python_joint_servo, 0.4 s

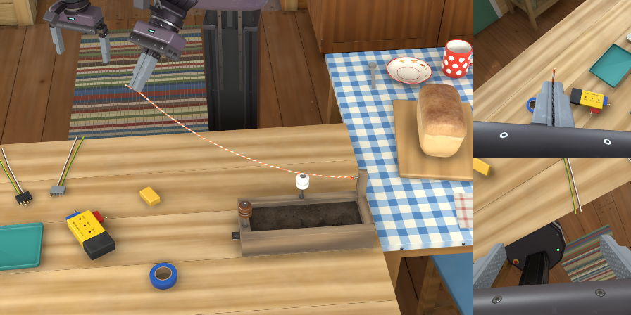R joints -18 129 30 123 -73 34 158, 396 -291 317, 0 0 -100, -23 -97 0, 110. L joints 112 11 -91 78 -60 -11 -63, 652 -99 426, 66 -36 -66, -59 -79 -16, 1. Torso joints 765. Camera 1865 247 1346, -74 -9 -67, -11 99 -2
right.servo_j([-0.315, 2.254, 0.524, 2.146, -1.273, 0.589, 2.756])
right.gripper.move(0.110)
left.servo_j([1.947, 0.200, -1.581, 1.358, -1.048, -0.199, -1.107])
left.gripper.move(0.001)
torso.move(0.765)

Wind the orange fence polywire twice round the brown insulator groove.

right.servo_j([-0.313, 2.253, 0.524, 2.147, -1.274, 0.589, 2.756])
left.servo_j([1.790, 0.223, -1.671, 1.228, -0.656, -0.385, -1.188])
left.gripper.move(0.000)
